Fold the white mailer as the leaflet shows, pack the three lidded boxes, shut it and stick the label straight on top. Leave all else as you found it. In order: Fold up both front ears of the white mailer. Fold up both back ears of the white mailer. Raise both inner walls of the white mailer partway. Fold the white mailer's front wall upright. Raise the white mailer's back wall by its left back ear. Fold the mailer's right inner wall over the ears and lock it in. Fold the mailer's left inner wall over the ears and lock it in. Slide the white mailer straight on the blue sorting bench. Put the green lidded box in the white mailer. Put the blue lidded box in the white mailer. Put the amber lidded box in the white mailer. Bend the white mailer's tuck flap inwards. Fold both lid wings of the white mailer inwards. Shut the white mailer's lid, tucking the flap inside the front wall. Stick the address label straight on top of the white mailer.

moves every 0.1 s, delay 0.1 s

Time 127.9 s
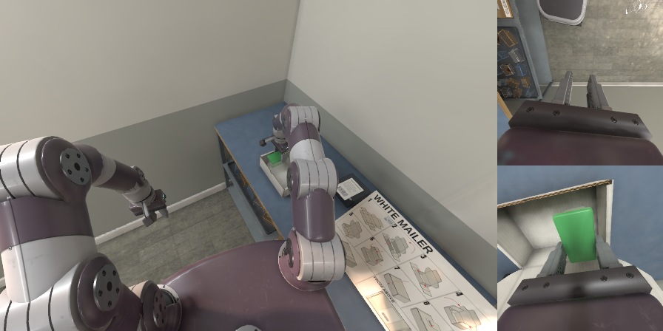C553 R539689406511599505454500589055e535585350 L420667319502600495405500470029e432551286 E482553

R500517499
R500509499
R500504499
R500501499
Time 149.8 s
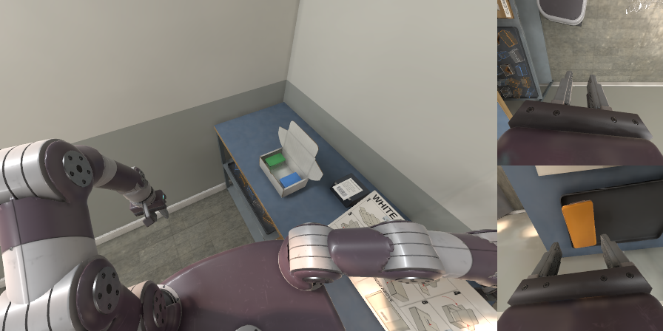C553 R679688272513599508448500585074e612596271 L420668319502600495405500470029e431552287 E482553

R499520502500499499495
R499511501
R499504500
hold
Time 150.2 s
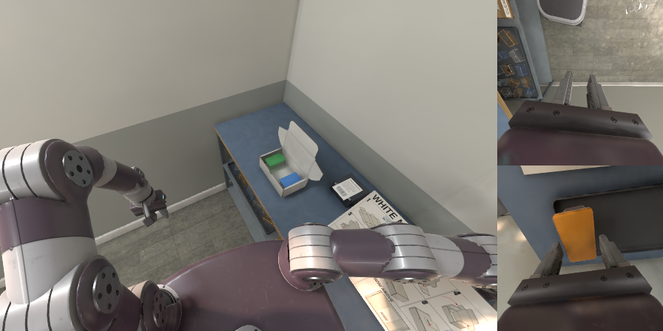C553 R678698273513599508447500585069e613602271 L420668319502600495405500470029e431552287 E482553

hold
R499499500500500500476
hold
hold
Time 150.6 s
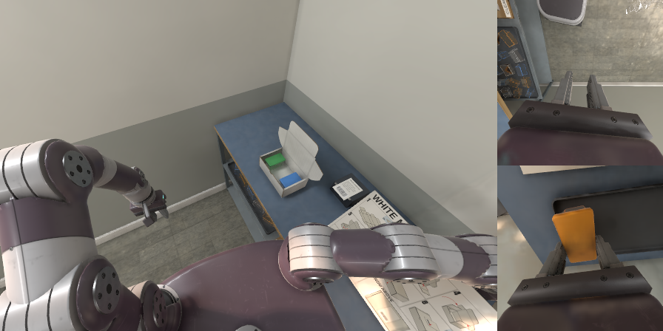C553 R679698273513599508447500585054e613603271 L420668319502600495405500470029e431552287 E482553

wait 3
R496481509
R492464521
R488466534
R484477545
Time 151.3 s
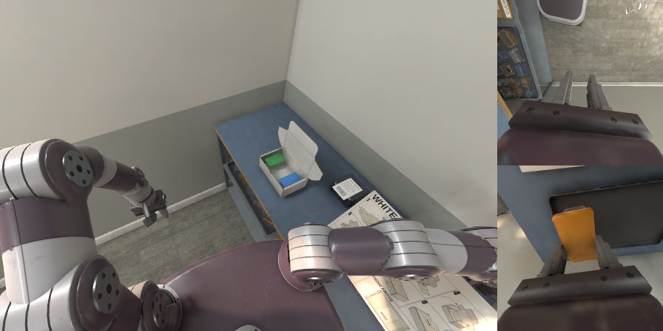C553 R677691278514599508447500585054e611595274 L420668319502600495405500470029e431552287 E482553

R483482550
R483483550
R483483550
R483483550
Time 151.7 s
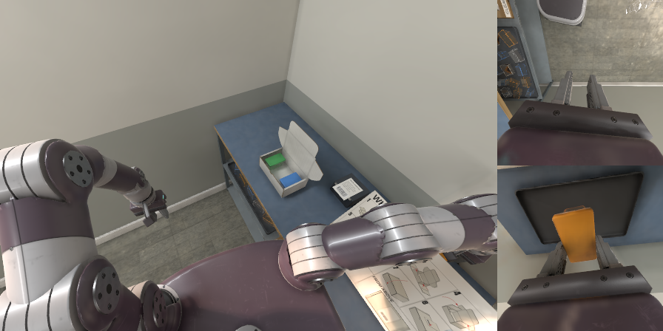C553 R671682298514599508447501585054e607584285 L420668319502600495405500470029e431552287 E482553

R483483550
R483483550501501500500
R483483550
R483483550
